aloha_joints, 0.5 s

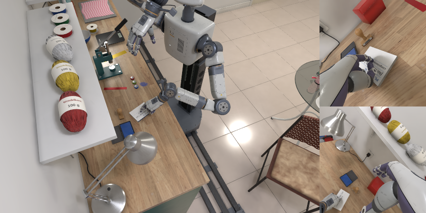R joints 139 -6 -87 56 -82 98 -117, 497 120 513, 2 0 -100, 100 0 2, 96, tips 15 -12 123, 21 106 124, 4 106 125, -13 107 122, -28 104 102. L joints 30 43 -40 124 37 -74 27, 492 136 12, 5 -3 -100, -88 47 -6, 0, tips 32 -78 94, 30 -111 121, 6 -40 64, -10 -38 59, -22 -37 54. Torso joints 725. Base. Camera 988 728 1135, -41 -42 -81, -72 70 0
[0.518, 0.747, -0.705, 2.159, 0.653, -1.287, 0.463, 0.00, 0.032, -0.078, 0.094, 0.030, -0.111, 0.121, 0.006, -0.040, 0.064, -0.010, -0.038, 0.059, -0.022, -0.037, 0.054, 2.424, -0.109, -1.512, 0.970, -1.434, 1.707, -2.045, 1.00, 0.015, -0.012, 0.123, 0.021, 0.106, 0.124, 0.004, 0.106, 0.125, -0.013, 0.107, 0.122, -0.028, 0.104, 0.102, 0.725, 0.000, 0.000, 0.000]

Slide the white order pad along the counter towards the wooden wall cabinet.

[0.422, 0.903, -0.555, 2.114, 0.647, -1.242, 0.586, 0.00, 0.033, -0.078, 0.094, 0.027, -0.107, 0.122, 0.006, -0.040, 0.064, -0.010, -0.038, 0.058, -0.022, -0.037, 0.055, 2.424, -0.112, -1.512, 0.965, -1.435, 1.707, -2.048, 1.00, 0.015, -0.012, 0.123, 0.021, 0.106, 0.124, 0.004, 0.106, 0.125, -0.013, 0.107, 0.122, -0.028, 0.104, 0.102, 0.725, 0.000, 0.000, 0.000]
